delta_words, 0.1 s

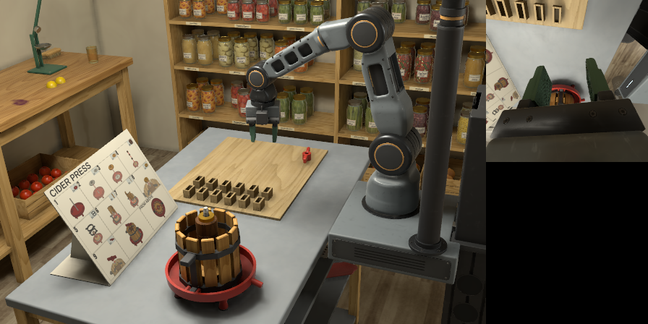R 27 699 1589, -1 100 3, 99 1 -13, 51. Base. Camera 971, -2 44 90, 100 5 0

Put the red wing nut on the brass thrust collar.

R right 25 down 18 away 60 cw 1 B500500500
